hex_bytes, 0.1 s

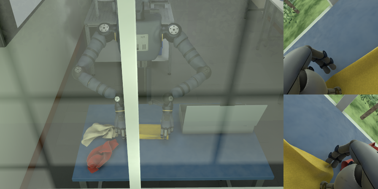R -124 1239 1240, 0 100 0, 11 0 -99, 36, tips 15 21 124, 24 72 125, 6 72 125, -10 41 65, -21 40 59. L 115 1238 1237, 0 100 0, 9 0 100, 35, tips 15 -22 125, 24 -71 125, 6 -72 125, -10 -40 66, -21 -40 59. Base. Camera 1272, -1 60 80, 100 2 0

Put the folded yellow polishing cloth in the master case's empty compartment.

8077F47C380080080095C8008008008008008008008008008008008008008008008028017C8800800800941800800800800800800800800800800800800800800800800800800
